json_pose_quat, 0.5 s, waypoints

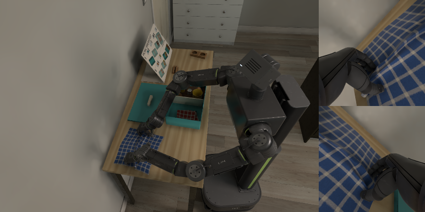R 620 -122 12, 1 0 -100, 94 -34 2, 41, tips 12 8 104, 17 61 105, 3 62 105, -10 62 102, -23 63 92. L 685 55 13, 2 -1 -100, -94 34 -2, 41, tips 12 -8 105, 18 -61 106, 3 -61 105, -11 -61 102, -23 -62 92. Base. Camera 470 645 1229, 2 -63 -77, -100 6 -7
{"right": {"position": [0.620, -0.122, 0.012], "rotation": [0.006, 0.818, 0.576, 0.005], "gripper": 0.041, "thumb": [0.012, 0.008, 0.104], "index": [0.017, 0.061, 0.105], "middle": [0.003, 0.062, 0.105], "ring": [-0.010, 0.062, 0.102], "little": [-0.023, 0.063, 0.092]}, "left": {"position": [0.685, 0.055, 0.013], "rotation": [0.004, -0.574, 0.819, -0.007], "gripper": 0.041, "thumb": [0.012, -0.008, 0.105], "index": [0.018, -0.061, 0.106], "middle": [0.003, -0.061, 0.105], "ring": [-0.011, -0.061, 0.102], "little": [-0.023, -0.062, 0.092]}, "base": [0.000, 0.000, 0.000]}

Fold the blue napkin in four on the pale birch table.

{"right": {"position": [0.621, -0.123, 0.008], "rotation": [0.008, 0.818, 0.575, 0.005], "gripper": 0.031, "thumb": [0.013, 0.009, 0.104], "index": [0.017, 0.051, 0.105], "middle": [0.004, 0.052, 0.105], "ring": [-0.010, 0.054, 0.102], "little": [-0.023, 0.053, 0.092]}, "left": {"position": [0.686, 0.056, 0.009], "rotation": [0.006, -0.574, 0.819, -0.009], "gripper": 0.032, "thumb": [0.012, -0.007, 0.105], "index": [0.018, -0.050, 0.106], "middle": [0.003, -0.051, 0.105], "ring": [-0.011, -0.052, 0.102], "little": [-0.023, -0.052, 0.092]}}
